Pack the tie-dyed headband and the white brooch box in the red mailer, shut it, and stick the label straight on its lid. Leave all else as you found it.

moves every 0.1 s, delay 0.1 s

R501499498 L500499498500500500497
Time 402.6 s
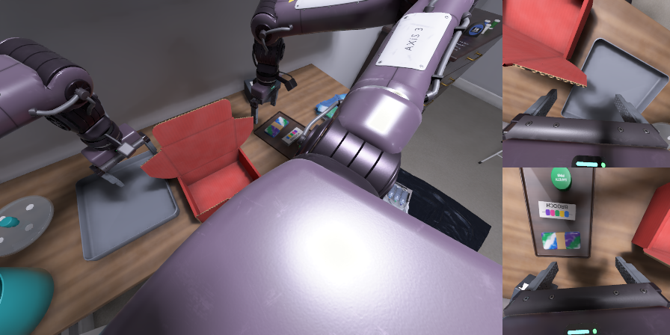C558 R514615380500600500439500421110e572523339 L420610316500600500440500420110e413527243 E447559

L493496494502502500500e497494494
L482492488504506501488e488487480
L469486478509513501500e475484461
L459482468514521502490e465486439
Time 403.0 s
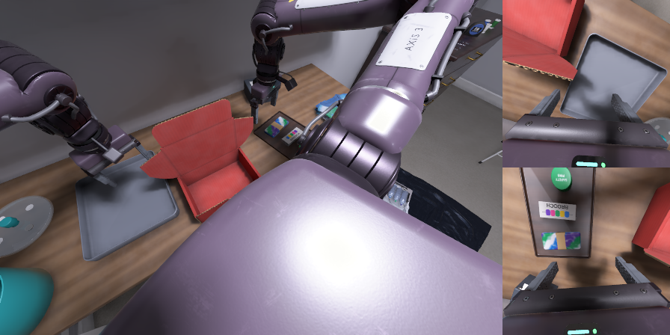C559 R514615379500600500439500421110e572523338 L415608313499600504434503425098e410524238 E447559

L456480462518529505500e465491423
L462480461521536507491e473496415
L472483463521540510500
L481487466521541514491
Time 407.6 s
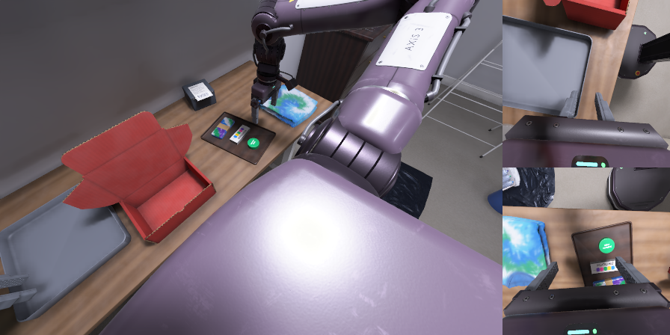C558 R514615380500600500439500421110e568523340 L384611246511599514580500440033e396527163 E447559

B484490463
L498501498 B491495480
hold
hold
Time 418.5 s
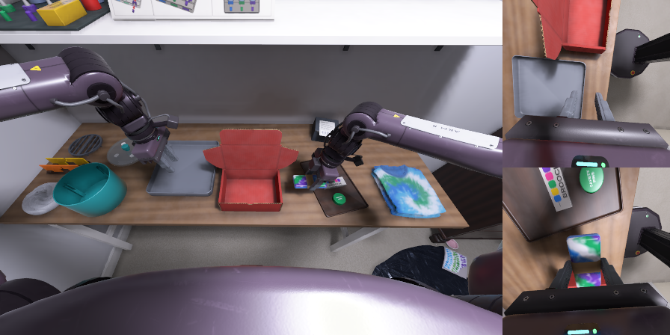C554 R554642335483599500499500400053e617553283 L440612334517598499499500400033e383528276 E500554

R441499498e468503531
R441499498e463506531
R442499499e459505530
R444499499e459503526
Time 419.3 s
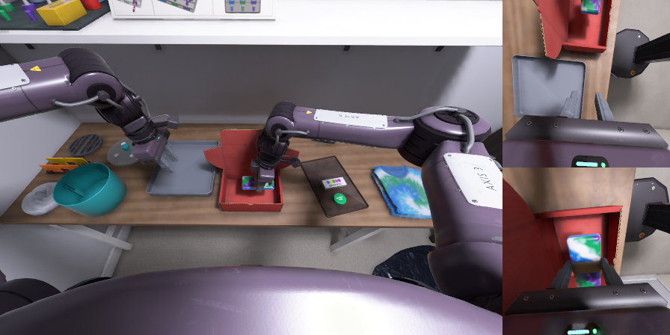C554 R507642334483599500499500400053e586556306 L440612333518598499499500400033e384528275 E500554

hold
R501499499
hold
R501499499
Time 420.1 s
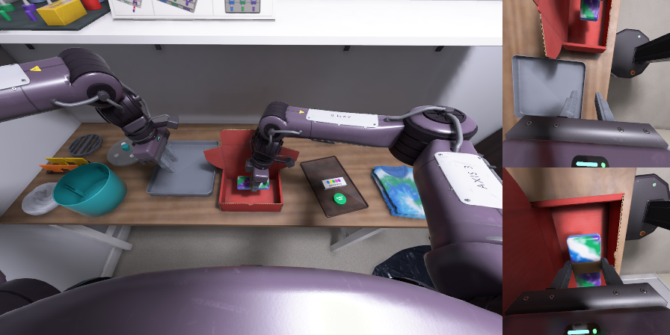C554 R504642335483599500499500400053e582557308 L440612333518598499499500400033e384528275 E500554

hold
hold
R499512499
R497526499
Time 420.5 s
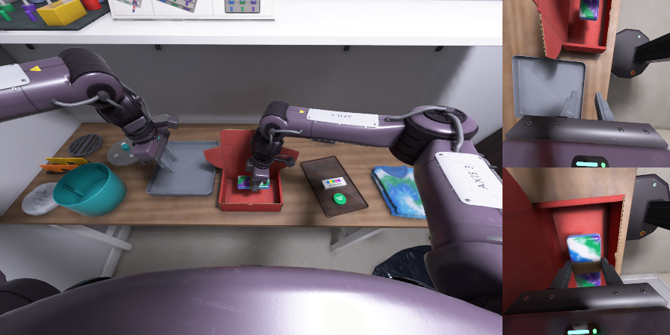C554 R504642335483599500499500400053e582557307 L440612333518598499499500400033e384528275 E500554

R496535499 L501499499
R496537500
R497534499e490515500
R498528499
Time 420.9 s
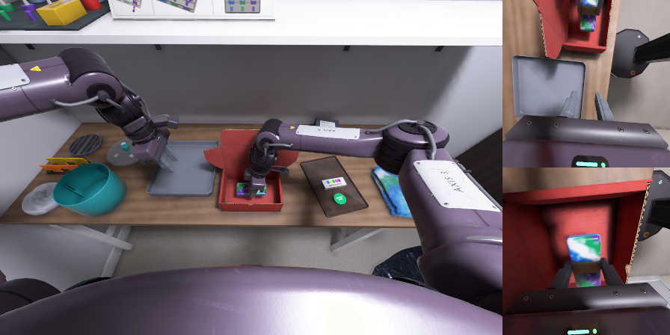C554 R502658335483599500499500400053e579564308 L440612333518598499499500400033e384528275 E500554

R499521499
R500515499500500501521
R501507499
hold
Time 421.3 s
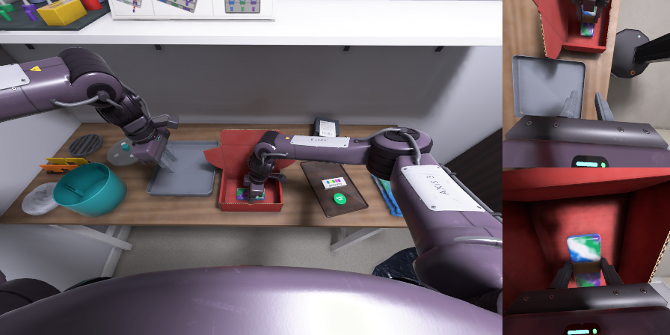C554 R502667335483598500499500400053e576569307 L440612333518598499499500400033e384528275 E500554

R501499499
hold
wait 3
R503483499
R505465499
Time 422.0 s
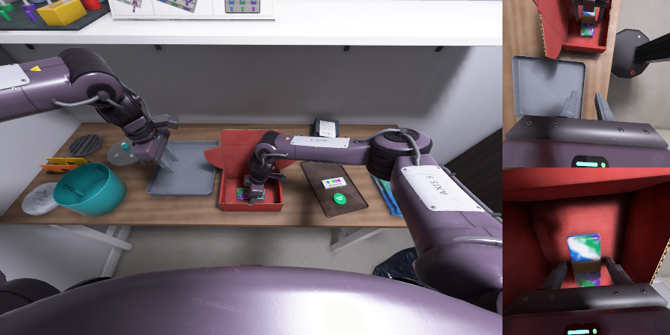C554 R502667335483598500499500400074e576569307 L440612333518598499499500400033e384528275 E500554

R505453499
R508450498e511474501
R517451499e517472498
R529458499500500500496e524473494
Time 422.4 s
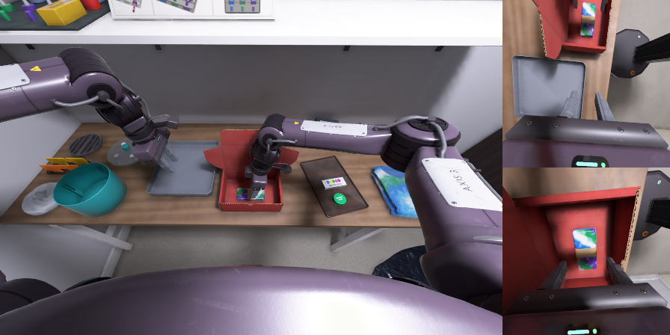C554 R504649335482598500499500400074e582560307 L440612333518598499499500400033e384528275 E500554

R545474498e536480485
R556490499500500500494
R561499499
R561500499500500500497
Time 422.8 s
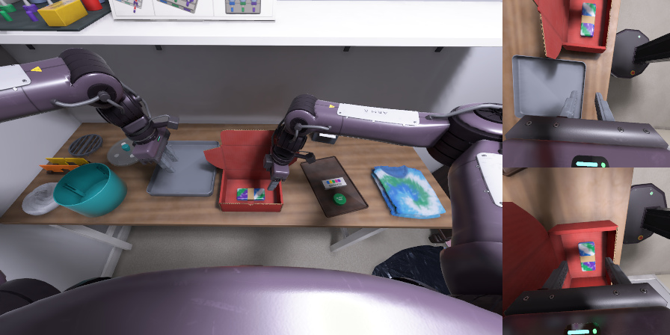C554 R522637335482598501499501400068e598552301 L440612333518598499499500400033e384528275 E500554

R560500498
R560500499
R560501502499499499500e525496473 Le502500503
R559504504499498500497e520496477
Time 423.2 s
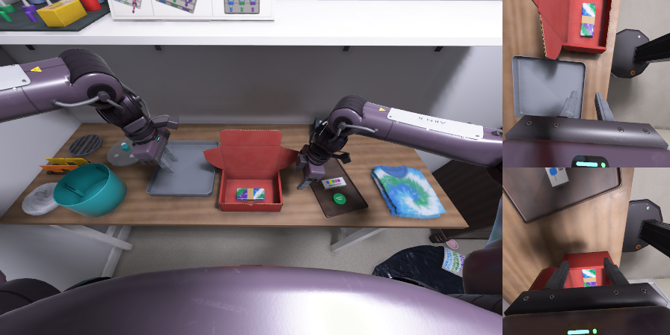C554 R548637335482598501499501400065e614551286 L440612333518598499499500400033e383528275 E500554

R558508510500496500500e514499483
R557513514500495499500e507501492
R553516519500493499500
R550519522501492500500
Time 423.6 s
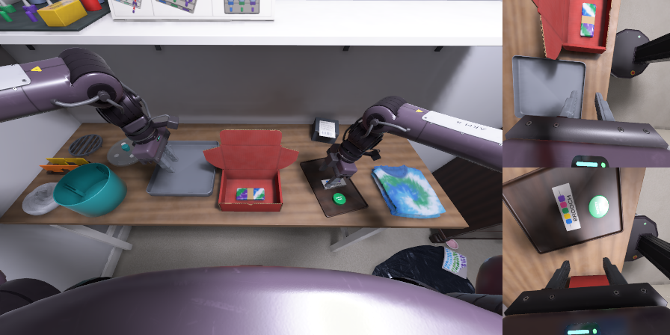C554 R571640338482598499503500400062e620550278 L440612333518598500499500400033e383528276 E500554

R545523521501492500500
R537525519501493499500
R520525510500496499500
R504521503
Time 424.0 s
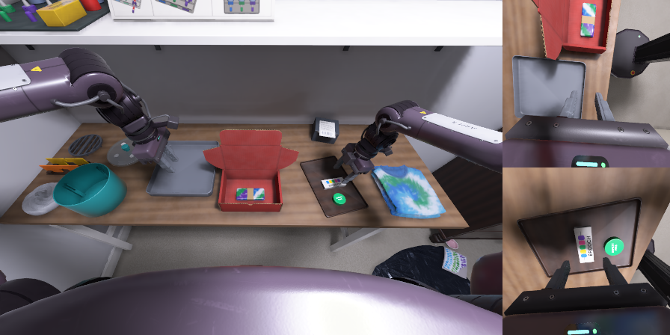C554 R594651348483598497516500401062e617553282 L440612333517598499499500400033e383528275 E500554

R498512499
hold
hold
R499499499
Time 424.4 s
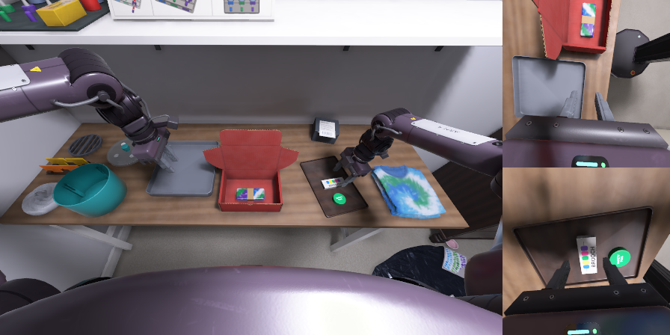C554 R595657349483598497517500401062e615556284 L440612333517598499499500400033e383528275 E500554

hold
hold
hold
R498499498
hold
